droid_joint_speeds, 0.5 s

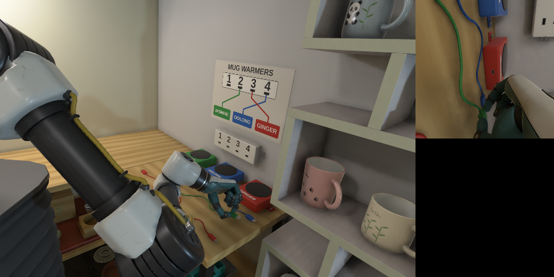R joints -19 44 107 -16 -86 41, 274 -569 25, -44 -56 -71, 79 -61 0, 4, tips 18 32 107, 19 57 109, 7 44 69, -10 40 61, -21 39 55. Torso joints 297. Base. Camera -296 -460 472, 94 -2 -35, 1 -100 8

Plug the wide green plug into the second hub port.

[0.06, 0.09, 0.10, 0.07, 0.42, -0.43, 1.00, -0.001, -0.001, 0.001, -0.001, 0.002, 0.002, 0.000, 0.000, -0.011, 0.000, 0.002, -0.005, -0.002, 0.001, -0.004, 0.000, 0.000, 0.000, 0.000]
